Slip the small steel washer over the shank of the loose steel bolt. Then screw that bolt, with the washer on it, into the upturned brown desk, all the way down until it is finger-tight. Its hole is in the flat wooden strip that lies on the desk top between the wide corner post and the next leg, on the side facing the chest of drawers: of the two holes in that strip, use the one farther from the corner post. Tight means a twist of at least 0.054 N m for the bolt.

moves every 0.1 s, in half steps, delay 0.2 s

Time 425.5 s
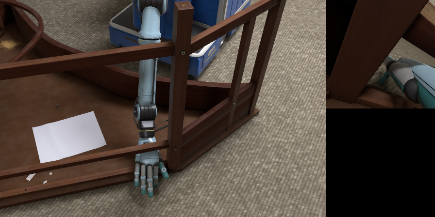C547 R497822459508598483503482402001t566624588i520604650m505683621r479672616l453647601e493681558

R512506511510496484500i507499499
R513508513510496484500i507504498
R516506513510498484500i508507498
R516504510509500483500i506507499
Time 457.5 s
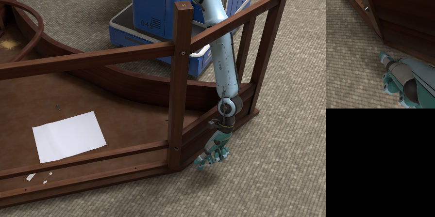C547 R561800449525557422448576539000t566624588i524550575m509682621r488545570l472544565e541665552

hold
R502502499500504497500
R503500500502506496500
R507500502502508493500
R508500504504510492500
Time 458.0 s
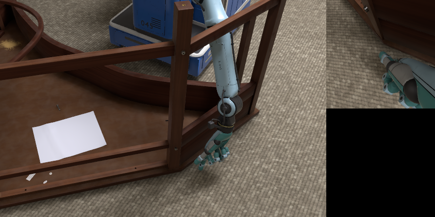C547 R561800449525557422449576540000t566624588i524550575m509682621r488545570l472544565e541665552

R510500503504514492500
R510502503505516491500
R508502504505518491500
R508502504504518489500
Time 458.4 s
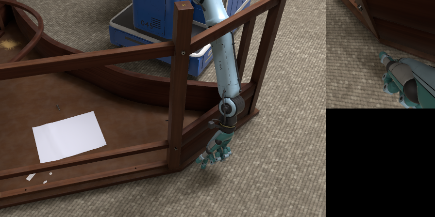C547 R562800449522558422454577544000t566624588i524550575m508682621r488545570l472544565e541665552

R509502505504518489500
R509502505505518491500
R508504504504518492500
R507504505502516493500
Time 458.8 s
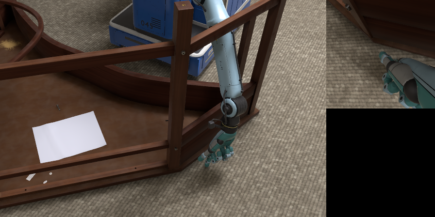C547 R563800450517560422463577551000t566624588i524550575m508682621r488545570l472544565e542666552

R505504503501514494500
R504504502501510494500
hold
hold
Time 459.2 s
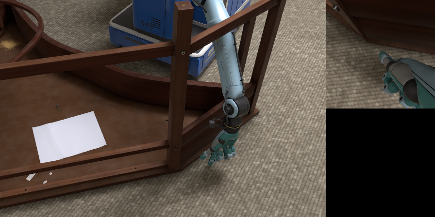C547 R564800451511562422470577556000t566624588i524550575m509682622r488545570l472544565e542668553

R501502502499502498500
hold
hold
hold
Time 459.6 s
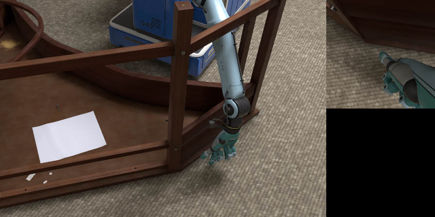C547 R564801451511562422471577557000t566624588i524550575m508682622r488545570l472544565e542668553

hold
R499498498
R497492500
R493488495499502498500
R488486492502506496500
R482490484505514493500
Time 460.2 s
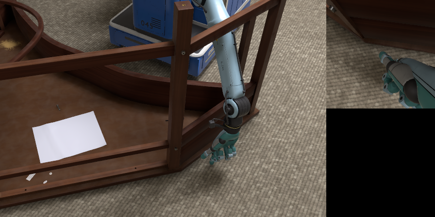C547 R564800451511562422472577557000t566624588i524550575m506682621r488545570l472544565e542667553

R475496479509522493500
R471502480508524491500
R476502486507520492500
hold
